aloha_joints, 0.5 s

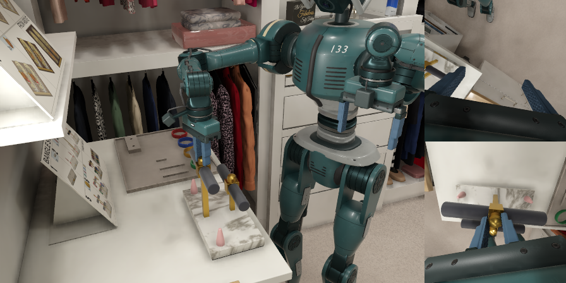R joints 86 20 -81 80 85 -96 -116, 516 -68 220, 0 0 -100, -8 -100 0, 24. L joints 116 71 -90 131 -66 103 -117, 308 267 338, 0 0 -100, 0 100 0, 110. Torso joints 511. Base. Camera 1034 617 710, -56 -69 -46, -77 64 -4
[2.033, 1.238, -1.564, 2.278, -1.160, 1.802, -2.051, 1.00, 1.496, 0.346, -1.417, 1.393, 1.484, -1.682, -2.026, 0.22, 0.511, 0.000, 0.000, 0.000]

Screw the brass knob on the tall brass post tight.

[2.033, 1.238, -1.564, 2.278, -1.160, 1.802, -2.050, 1.00, 1.476, 0.343, -1.388, 1.396, 1.456, -1.702, -0.921, 0.00, 0.511, 0.000, 0.000, 0.000]
